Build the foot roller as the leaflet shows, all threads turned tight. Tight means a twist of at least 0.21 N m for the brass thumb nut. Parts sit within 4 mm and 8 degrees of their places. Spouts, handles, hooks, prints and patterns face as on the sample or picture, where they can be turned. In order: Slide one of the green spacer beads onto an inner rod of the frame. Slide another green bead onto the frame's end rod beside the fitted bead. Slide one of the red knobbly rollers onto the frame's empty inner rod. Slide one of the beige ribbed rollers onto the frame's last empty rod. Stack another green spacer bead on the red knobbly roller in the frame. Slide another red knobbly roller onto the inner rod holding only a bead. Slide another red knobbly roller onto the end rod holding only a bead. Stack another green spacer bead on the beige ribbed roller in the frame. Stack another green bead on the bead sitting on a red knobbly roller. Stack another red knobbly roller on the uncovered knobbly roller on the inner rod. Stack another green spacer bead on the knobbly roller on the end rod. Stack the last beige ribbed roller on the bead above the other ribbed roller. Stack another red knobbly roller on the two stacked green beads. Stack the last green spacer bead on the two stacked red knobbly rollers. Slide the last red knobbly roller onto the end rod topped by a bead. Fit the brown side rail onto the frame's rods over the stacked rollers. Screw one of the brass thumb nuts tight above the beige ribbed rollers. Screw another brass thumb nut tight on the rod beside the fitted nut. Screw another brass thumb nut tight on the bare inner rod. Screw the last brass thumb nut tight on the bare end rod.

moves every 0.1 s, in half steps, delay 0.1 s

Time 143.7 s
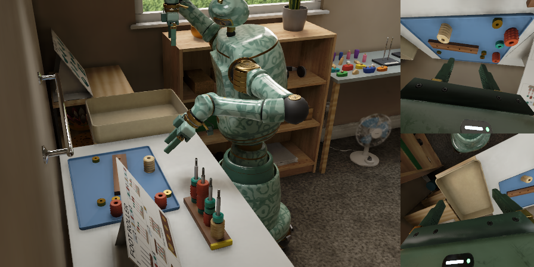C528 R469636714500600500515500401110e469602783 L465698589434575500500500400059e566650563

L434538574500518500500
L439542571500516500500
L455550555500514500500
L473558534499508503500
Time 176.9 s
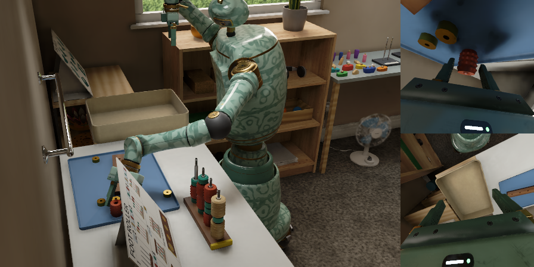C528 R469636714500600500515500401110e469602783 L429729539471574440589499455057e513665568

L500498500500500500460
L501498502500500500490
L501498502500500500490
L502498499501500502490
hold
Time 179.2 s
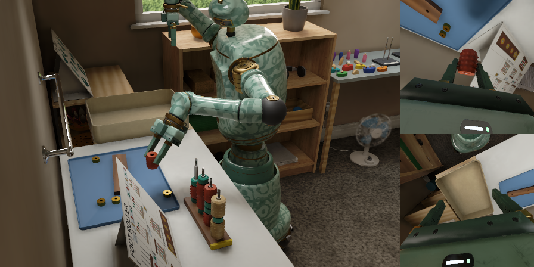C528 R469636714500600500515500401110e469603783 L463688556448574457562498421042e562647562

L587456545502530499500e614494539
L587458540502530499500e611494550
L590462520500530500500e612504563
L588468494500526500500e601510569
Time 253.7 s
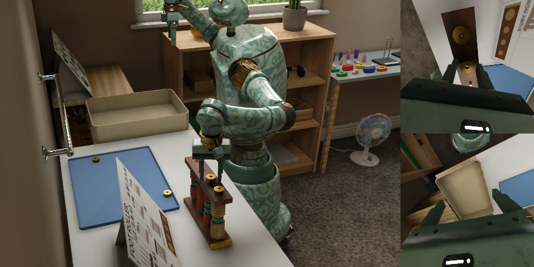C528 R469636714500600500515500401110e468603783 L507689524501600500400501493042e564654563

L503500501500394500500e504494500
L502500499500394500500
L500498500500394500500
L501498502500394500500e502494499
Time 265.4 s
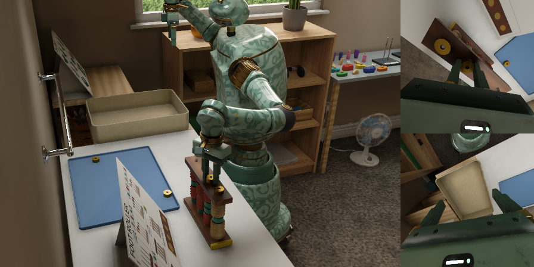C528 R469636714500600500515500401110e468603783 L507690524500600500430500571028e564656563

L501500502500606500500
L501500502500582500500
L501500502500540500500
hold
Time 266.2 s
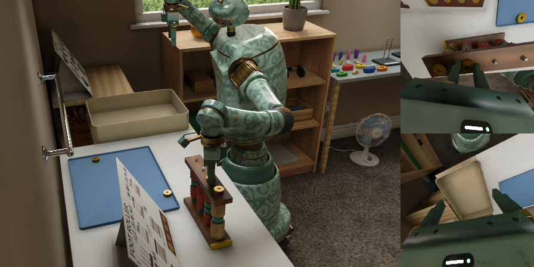C528 R469636714500600500515500401110e468603783 L507690524501600500500500600033e563658563

hold
L502500499500490500500
L502500499500454500500e500500500
L500500500500416500500
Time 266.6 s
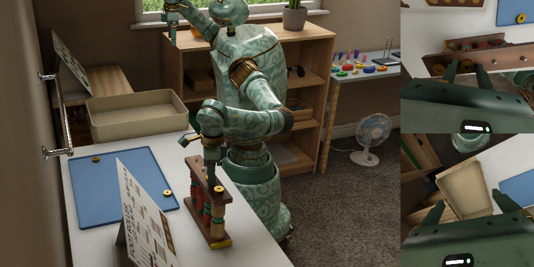C528 R469636714500600500515500401110e468603783 L507690524501600500493500600042e563658563

L500500500500396500500
L501498502500392500500e504490500
L501498502500394500500
L500498500500394500500
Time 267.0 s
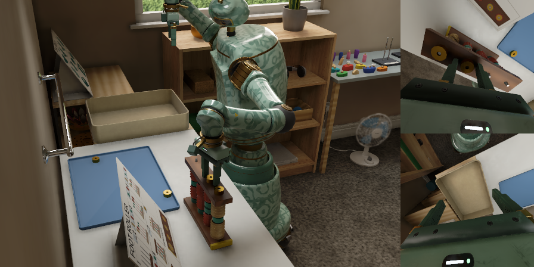C528 R469636714500600500515500401110e468603783 L507690524501600501433500574042e564656563

L500498500500392500500e503494501
L500498500500392500500
L500500500499394498500
L500500500499394498500
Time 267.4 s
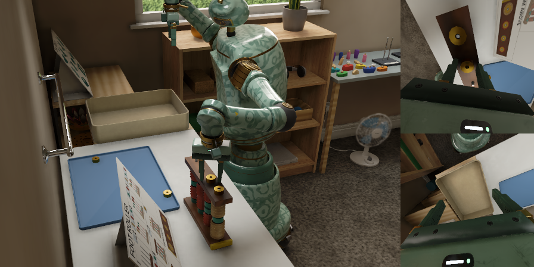C528 R469636714500600500515500401110e468603783 L507690524500600500400500503042e564654563

L501498502500394500500e504494500
L501498502500394500500
L500500500500394500500
L500500500500394500500e502496499
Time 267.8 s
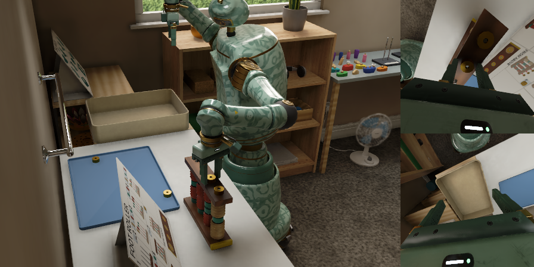C528 R469636714500600500515500401110e468603783 L507690524501600500428500430042e565652563

L501498502500392500500
L503498501500392500500
L503500501500394500500
L500500500500394500500e500496500
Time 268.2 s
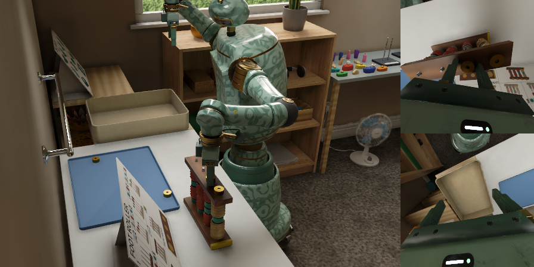C528 R469636714500600500515500401110e468603783 L507690524501600500501500400042e565650563

L500500500500394500500
L500498500500392500500
L501498502500392500500
L501498502500394500500e503496501
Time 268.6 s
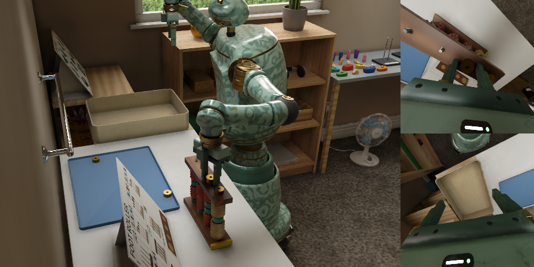C528 R469636714500600500515500401110e468603783 L507690524501600500573499431042e566649563

L500500500498394501500
L500500500498394501500
L503500501500394500500
L501498502501400502500e503496501
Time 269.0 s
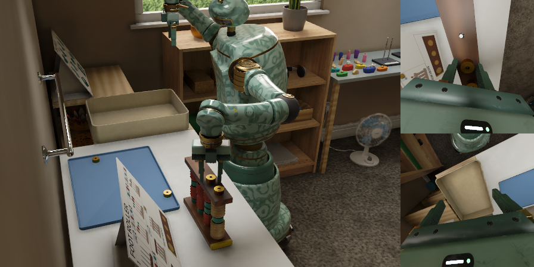C528 R469636714500600500515500401110e468603783 L507690524501600499600499505042e566647563

L500498500500438500500
L500498500500478500500
hold
L503498501500500500460
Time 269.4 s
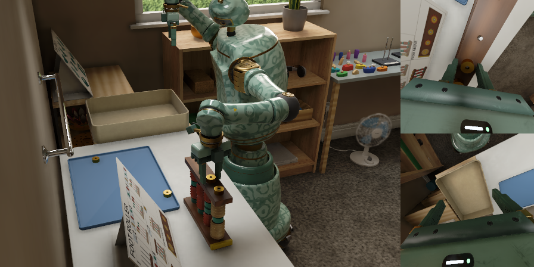C528 R469636714500600500515500401110e468603783 L507690524501600500586499550042e566646563

L503498501500500500460
L500500500500500500460
L500500500
hold
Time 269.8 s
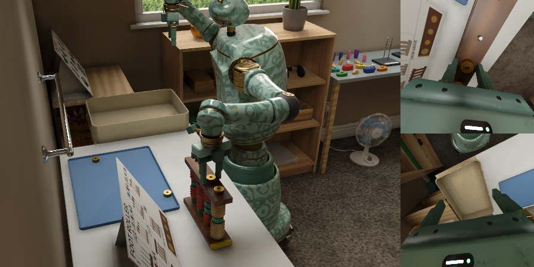C528 R469636714500600500515500401110e468603783 L507690524501600500586499551042e566646563

L501498502500500500462
hold
hold
L500498500500508500500
L500498500500546500500
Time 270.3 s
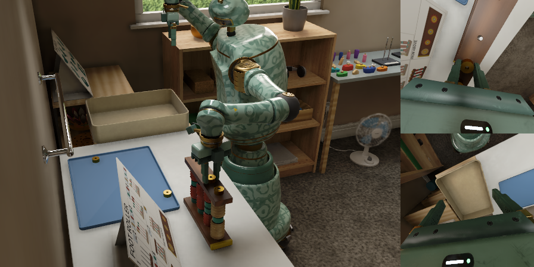C528 R469636714500600500515500401110e468603783 L507690524501600500587499550028e566646563

L500498500500586500500
L500498500500602500500e500512500
L500498500500606500500
L500498500500608500500
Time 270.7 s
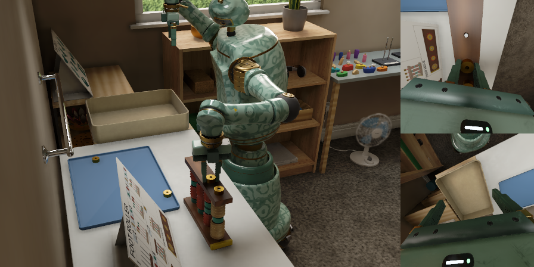C528 R469636714500600500515500401110e468603783 L507690524501600500600499500028e566647563

L500498500500608500500
L500498500500606500500e496512498
L500498500500606500500
L500498500500608500500
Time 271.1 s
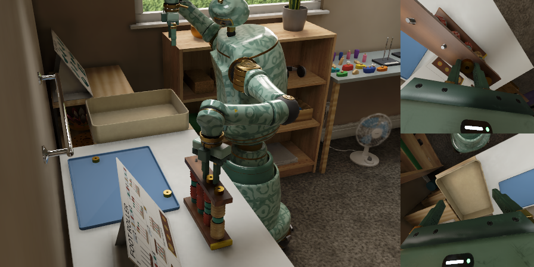C528 R469636714500600500515500401110e468603783 L507690524501600499562499422028e566650563

L500498500500608500500
L500498500500606500500e496510498
L500498500500606500500
L500498500500606500500
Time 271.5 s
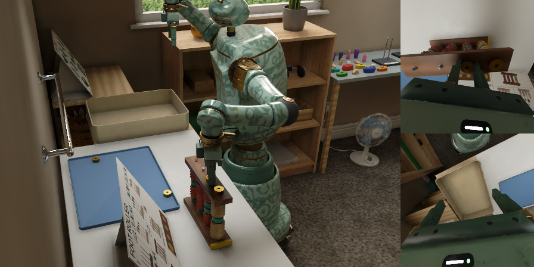C528 R469636714500600500515500401110e468603783 L507690524501600500486500401028e565651563

L500498500500608500500e496510498
L500498500500608500500
L500498500500608500500
Re498500501 L501498502500606500500e497510499
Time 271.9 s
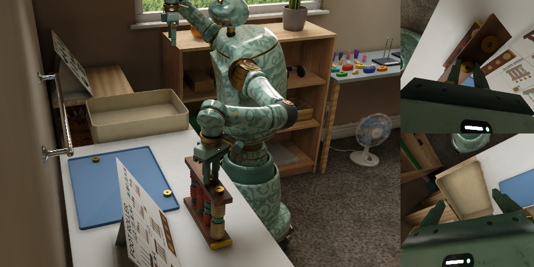C528 R469636714500600500515500401110e468603783 L507690524501600500425500434028e565653563

L501498502500606500500
L499498503500608500500
L501498502500608500500e497510502
L501498502500608500500
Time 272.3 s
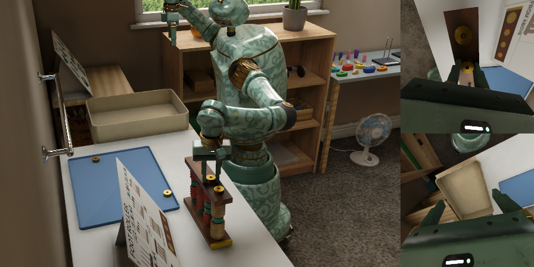C528 R469636714500600500515500401110e468603783 L507690524501600500402501518028e564655563

L501498502500606500500
L501498502500606500500e497512502
L501498502500608500500
L501498502500608500500
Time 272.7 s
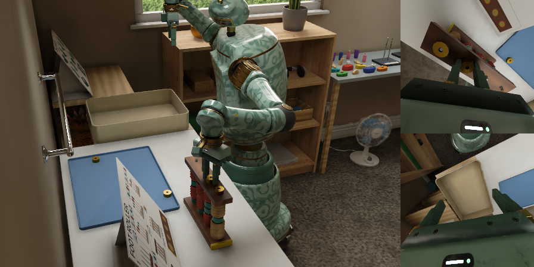C528 R469636714500600500515500401110e468603783 L507690524501600500437500577028e564657563

L501498502500598500500e496510500
L501498502500562500500
hold
L501498502500504500500
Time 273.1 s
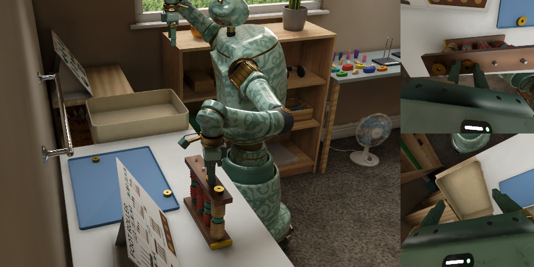C528 R469636714500600500515500401110e468603783 L507691524501600500498500600028e563658563

hold
hold
L501498502500500500514
hold
hold
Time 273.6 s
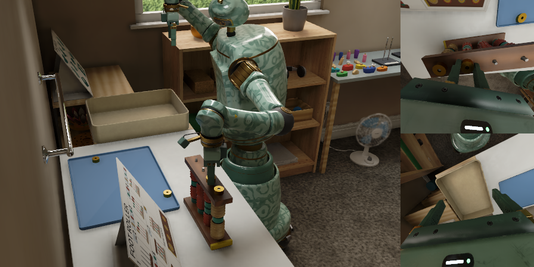C528 R469636714500600500515500401110e468603783 L507690524501600500500500600042e563658563

hold
L502500499500492500500
L502500499500456500500
L500498500500418500500e503494501
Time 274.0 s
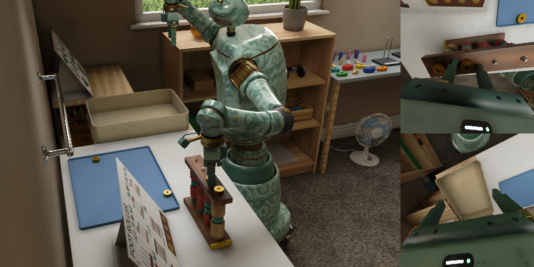C528 R469636714500600500515500401110e468603783 L507690524501600500498500600042e563658563

L500498500500398500500
L501500502500396500500
L501500502500396500500e504492500
L500498500500396500500
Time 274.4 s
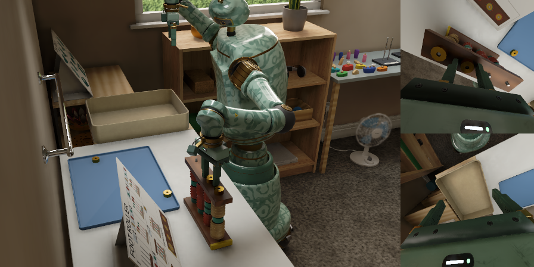C528 R469636714500600500515500401110e468603783 L507690524501600500435500576042e564656563

L500498500500396500500
L500498500500396500500e504494502
L503500501500396500500
L501500502500396500500
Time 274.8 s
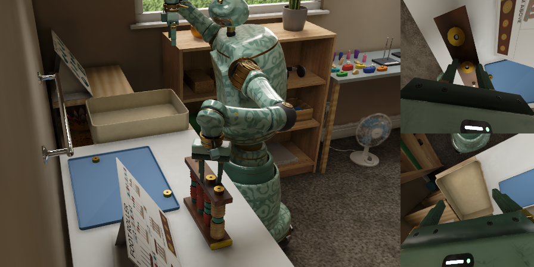C528 R469636714500600500515500401110e468603783 L507690524500600500400500497042e565654563

L500500500500396500500
L500498500500396500500e502494499
L501498502500396500500
L501498502500396500500
